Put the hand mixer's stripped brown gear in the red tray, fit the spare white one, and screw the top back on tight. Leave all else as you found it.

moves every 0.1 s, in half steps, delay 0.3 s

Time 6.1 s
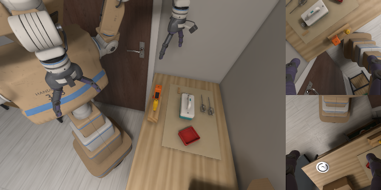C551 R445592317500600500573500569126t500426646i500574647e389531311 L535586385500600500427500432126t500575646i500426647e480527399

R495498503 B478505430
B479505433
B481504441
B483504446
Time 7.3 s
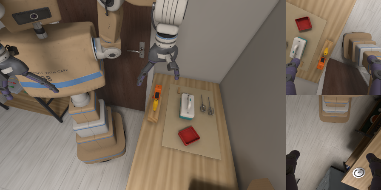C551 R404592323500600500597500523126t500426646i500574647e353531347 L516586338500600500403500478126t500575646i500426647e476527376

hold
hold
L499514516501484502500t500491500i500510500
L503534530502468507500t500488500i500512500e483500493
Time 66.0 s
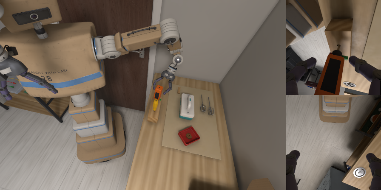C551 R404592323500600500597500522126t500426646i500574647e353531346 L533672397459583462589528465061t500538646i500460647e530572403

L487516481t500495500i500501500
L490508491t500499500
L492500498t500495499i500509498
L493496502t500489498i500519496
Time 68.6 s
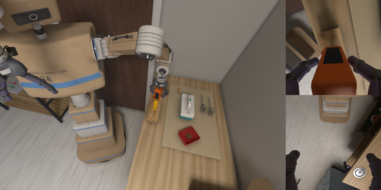C551 R404592323500600500597500523126t500426646i500574647e353531346 L529670388499600504589502455056t500536646i500464646e506559358

hold
hold
L498494499498500501500t500495500i500505500
L499490498496498501500
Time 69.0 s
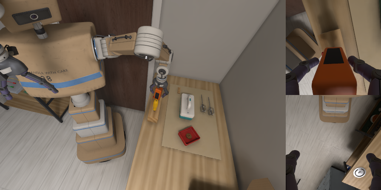C551 R404591323500600500597500522126t500426646i500574647e353531346 L529670389499600505589503455056t500536646i500464646e505559357

L498490499498498501500t500495500i500505500
Lt500495500i500505500
Lt500495500i500505500
Lt500494500i500505500
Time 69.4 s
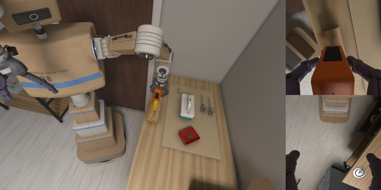C551 R404591323500600500597500522126t500426646i500574647e353531346 L529669388498600503590503456049t500533646i500467647e505558357

L498498501t500494500i500505500
Lt500495498i500507498
Lt500487495i500521493
Lt500479491i500533486
L498494501t500476491i500535485
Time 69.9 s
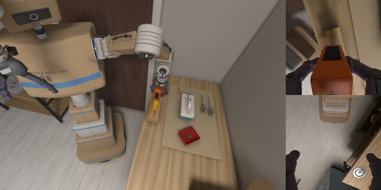C551 R404591323500600500597500522126t500426646i500574647e353531346 L529669388498600503590503456039t500527647i500471647e505558358

L498474501
L498450501e477462508
L498426501
L499410502
L507414496
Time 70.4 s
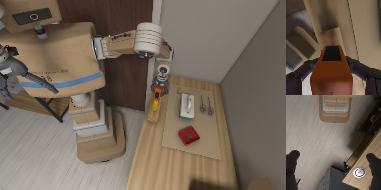C551 R404592323500600500597500522126t500426646i500574647e353531346 L530666388498600503590503456036t500525645i500473646e504557358

L524428489
L556456475498500499500
L583478462
L599488455
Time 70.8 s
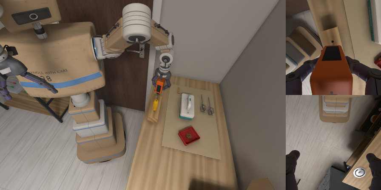C551 R403591323500600500597500522126t500426646i500574647e353531346 L531648387498600503590503456036t500525645i500473646e495545360

L605492450499500498500e558522535
L610490448
L607488449497500497500
L600490453
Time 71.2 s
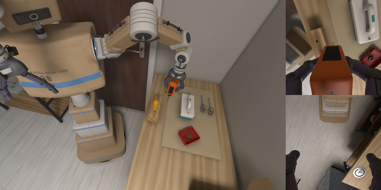C551 R404592323500600500597500522126t500426646i500574647e353531346 L550644378497600502590503456035t500525645i500473646e500546364

L588490458497500497500
L566492470
L541492481497500495500
L517492491
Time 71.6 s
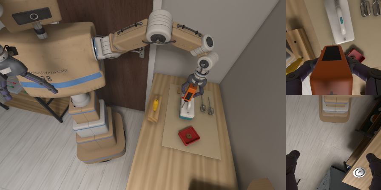C551 R404591323500600500597500522126t500426646i500574647e352531346 L573643367498600502590503456035t500525645i500473646e515554374

hold
L495496503498500499500
hold
L497498503
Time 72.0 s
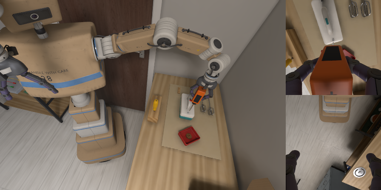C551 R404591323500600500597500522126t500426646i500574647e352531346 L582643363499600501590501456035t500525645i500473646e522562380

L497510503
L496522507501500498500
L496522507
L496516505
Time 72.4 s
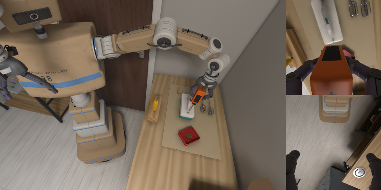C551 R404591323500600500597500522126t500426646i500574647e352531346 L582643364499600500590500456035t500525645i500473646e522562380

L497514503
L495512503
L495510503
L495512503
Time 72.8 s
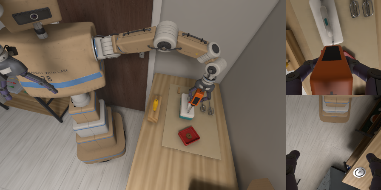C551 R404591323500600500597500522126t500426646i500574647e352531346 L582649364500600500590500456035t500525645i500473646e523564379

L497514503
hold
hold
L497514503
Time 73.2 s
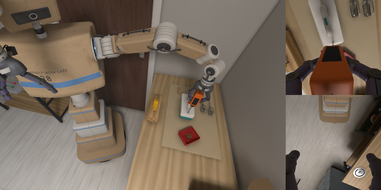C551 R403591323500600500597500522126t500426646i500574647e353531346 L581651364501600500590500456035t500525645i500473645e523566378

hold
L496514505
L496516505
hold
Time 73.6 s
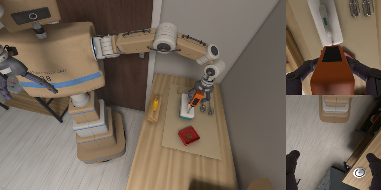C551 R404592323500600500597500522126t500426646i500574647e353531346 L582651364501600500590500456035t500525645i500473645e524566378

L496516507
hold
L496516505
L496518505
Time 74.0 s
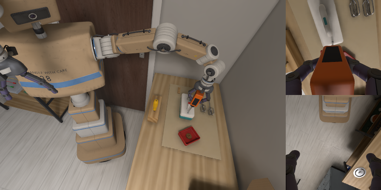C551 R403592323500600500597500522126t500426646i500574647e353531346 L582651364501600500590499456035t500525645i500473645e524567378

hold
L496518507
hold
L496518507
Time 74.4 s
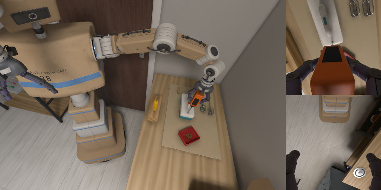C551 R403592323500600500597500522126t500426646i500574647e353531346 L582652364501600500590499456035t500525645i500473645e524567378

hold
hold
L496518507
hold
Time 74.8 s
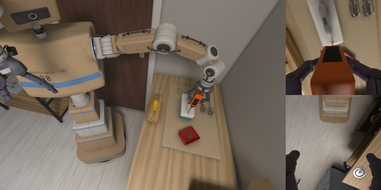C551 R403592323500600500597500522126t500426646i500574647e353531346 L582652364501600500590499456035t500525645i500473645e524567378

L496518507
hold
hold
hold
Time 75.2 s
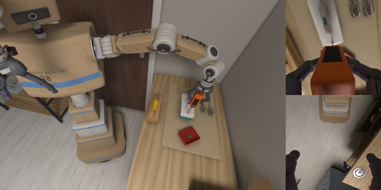C551 R403592323500600500597500522126t500426646i500574647e353531346 L582652364501600500590499456035t500525645i500473645e524567378

hold
L496508505501494502500
L496498505501488502500
L496486505500492500500
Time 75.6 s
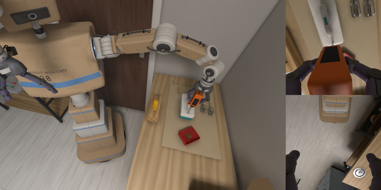C551 R403592323500600500597500522126t500426646i500574647e353531346 L582652364501600500590499457035t500524645i500473645e524567378

L494470505500498500500
L493440502
L494414506
L499418529
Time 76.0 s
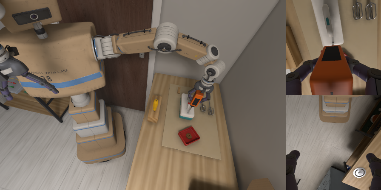C551 R404592323500600500597500522126t500426646i500574647e353531346 L582651365500600501593500464036t500525645i500473646e523566379

L508438557500504500500
L516466591499506502500
L525486616501508502500
L523496622502508501500
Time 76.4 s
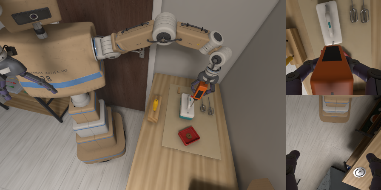C551 R403591323500600500597500522126t500426646i500574647e352531346 L582636368500600500593500463036t500525645i500473646e521559383

L521500617500506500500
L513516581500504500500
L506536550502504501500
L501544523
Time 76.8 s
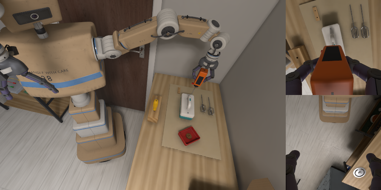C551 R404591323500600500597500522126t500426646i500574647e353531346 L588633393499600500591501458035t500525645i500473646e525560397

L498540508
L496520501
hold
L493494502
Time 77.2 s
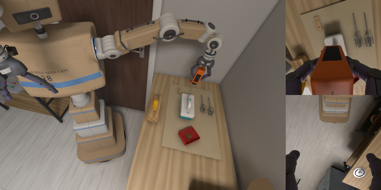C551 R404591323500600500597500522126t500426646i500574647e352531345 L590641402498600500590502456035t500525645i500473646e528566404

hold
L495498503
L495510503499500496500
L494522505
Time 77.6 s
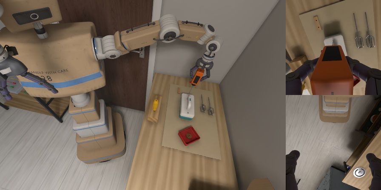C551 R404591323500600500597500522126t500426646i500574647e352531346 L590644402499600501590502456035t500525645i500473646e529567403

L494522505
L494518505501500498500
L495516503
L493514502
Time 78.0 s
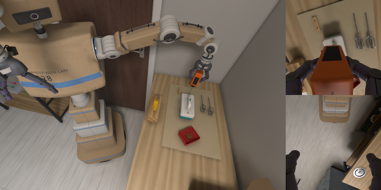C551 R404591323500600500597500522126t500426646i500574647e352531346 L590648403500600501590500456035t500525645i500473646e529567401

L493512502
hold
L497512503
hold
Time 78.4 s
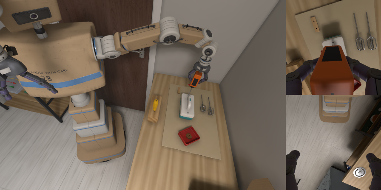C551 R403591323500600500597500522126t500426646i500574647e352531346 L590651403502600501590499456035t500525645i500473645e529569400

L496514505
hold
L494514505
hold
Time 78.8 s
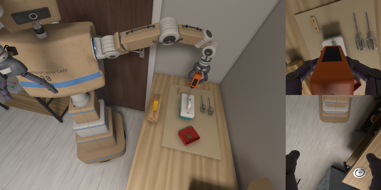C551 R403592323500600500597500522126t500426646i500574647e353531346 L590651403502600501590499456035t500525645i500473645e529569400

L496514505
L496516505
hold
L494516505
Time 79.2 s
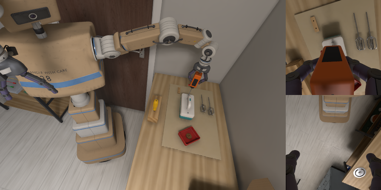C551 R403592323500600500597500522126t500426646i500574647e353531346 L590651403502600501590499456035t500525645i500473645e529570400

hold
L494518505
hold
L496518505
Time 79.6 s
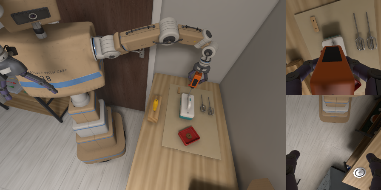C551 R403592323500600500597500522126t500426646i500574647e353531346 L590651403502600501590499456035t500525645i500473645e529570400

hold
L496518507
hold
L494518505
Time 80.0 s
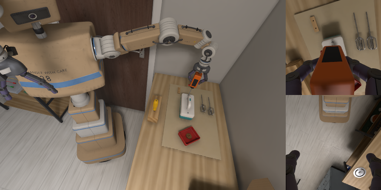C551 R403592323500600500597500522126t500426646i500574647e353531346 L590652402502600501590499456035t500525645i500473645e530570400

hold
hold
hold
hold
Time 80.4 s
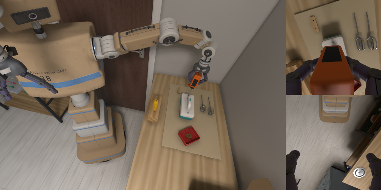C551 R403592323500600500597500522126t500426646i500574647e353531346 L590652403502600501590499456035t500525645i500473645e530570400

hold
L497508503499494502500
L497498503499488502500
L495484503499492502500
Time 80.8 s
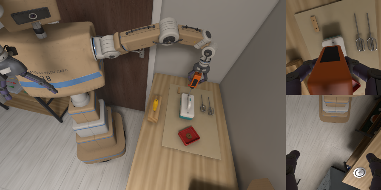C551 R403592323500600500597500522126t500426646i500574647e353531346 L590652403502600501590499457035t500524645i500473645e530570400

L493472502
L477462499501498498500
L456462493501498498500
L426476484500496500500
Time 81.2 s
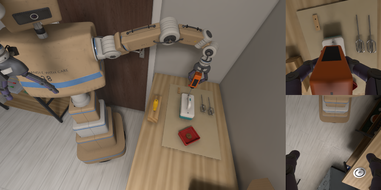C551 R404592323500600500597500522126t500426646i500574647e353531346 L590651403500600501593500464036t500525645i500473646e529569400

L398492477499494502500
L378500473501494502500
L369500471501492502500
L365500469499492504500
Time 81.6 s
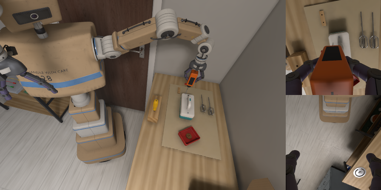C551 R403591323500600500597500522126t500426646i500574647e352531345 L582646401502600501594498465036t500525645i500473646e524559392

L366500472499492504500e432474433
L372500474501492504500e430478441
L388498476501492504500e437484454
L415498483e454492467
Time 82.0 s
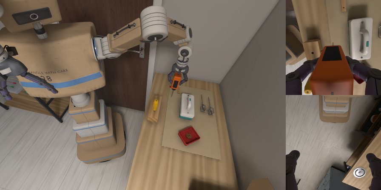C551 R404591323500600500597500522126t500426646i500574647e353531346 L552647393502600500596499471035t500525645i500473646e509550371

L445498489501496504500e470496481
L471498498
L489496501
hold
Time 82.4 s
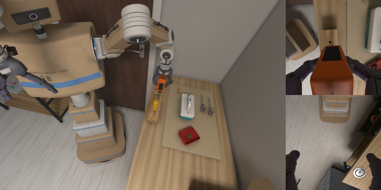C551 R403591323500600500597500522126t500426646i500574647e353531346 L531647388501600501597499476035t500525645i500473646e495546359

hold
L496510505
L498526508499498498500
L498530508
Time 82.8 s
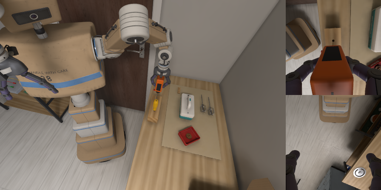C551 R404591323500600500597500522126t500426646i500574647e353531346 L529647388499600501597501477035t500525645i500473646e493545358

L498528506
L497534503
L496542501
L498548501
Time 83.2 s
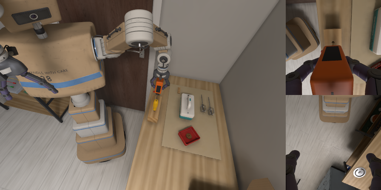C551 R404591323500600500597500522126t500426646i500574647e353531346 L529654389500600501597500478035t500525645i500473646e497548358

L498548501
L498534501
L498520501
L496506501
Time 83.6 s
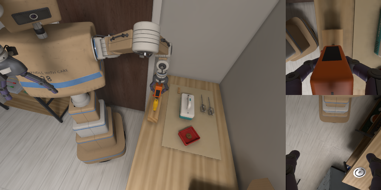C551 R404591323500600500597500522126t500426646i500574647e353531346 L529664389500600501597500478035t500525645i500473646e503556357

hold
hold
hold
L499500502t500482494i500526491
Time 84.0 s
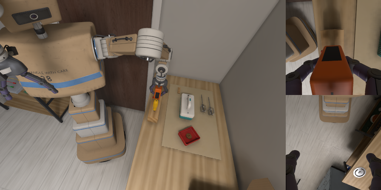C551 R404591323500600500597500522126t500426646i500574647e353531346 L529669389500600501597500478035t500525645i500473646e506560356

Lt500494498i500509498
Lt500501500i500499500
Lt500503500i500497500
Lt500505500i500495500
Lt500512500i500489500
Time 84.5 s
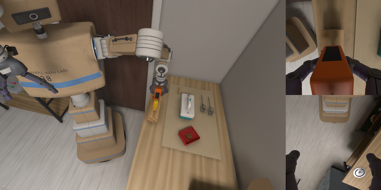C551 R404591323500600500597500522126t500426646i500574647e353531346 L529669389501600501597500478036t500526645i500473646e506560356

hold
L495492503i500494501
L496476501t500502501i500499501
L498456501
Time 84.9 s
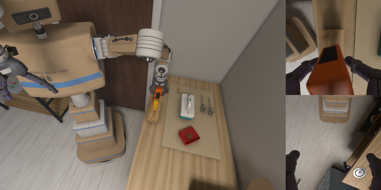C551 R404592323500600500597500522126t500426646i500574647e353531346 L529669389500600501597500478048t500532646i500467646e506561356

L498432501e464450508
L497414503e453438511
L497410503e448442511
L498414501
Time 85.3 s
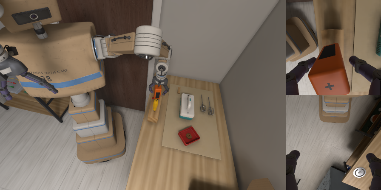C551 R404591323500600500597500522126t500426646i500574647e353531346 L529665389501600501597500478061t500539646i500462647e504557356

L499434502
L499458502
L498478501
hold
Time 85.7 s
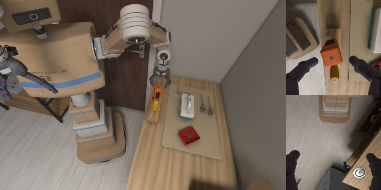C551 R404592323500600500597500522126t500426646i500574647e353531346 L529646389501600500597499478060t500539646i500462647e492544359

hold
hold
hold
hold
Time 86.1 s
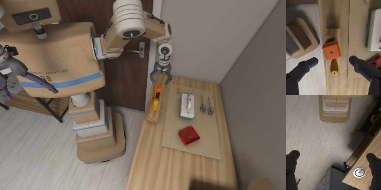C551 R404592323500600500597500522126t500426646i500574647e353531346 L529641389500600501597500478060t500539646i500462647e489542360

hold
hold
hold
hold
